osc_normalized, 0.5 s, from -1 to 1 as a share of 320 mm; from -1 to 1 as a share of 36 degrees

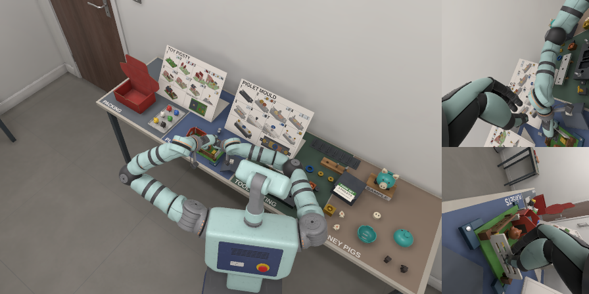R 592 183 52, 39 -13 -91, 39 92 4, 0, tips 13 34 105, 17 45 106, 3 46 104. L 398 201 333, 42 -6 -91, -58 76 -31, 14, tips 13 -26 105, 18 -52 105, 3 -52 105. Base. Camera -425 75 1420, 60 6 -80, 13 -99 2

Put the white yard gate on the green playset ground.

[0.000, 0.000, -0.039, 0.000, 0.000, 0.000, 0.99, -0.012, -0.053, 0.025, 0.004, 0.036, 0.017, -0.001, 0.013, 0.007, 0.000, 0.000, 0.000, 0.000, 0.000, 0.000, 0.65, 0.000, 0.000, 0.000, 0.000, 0.000, 0.000, 0.000, 0.000, 0.000, 0.000, 0.000, 0.000]
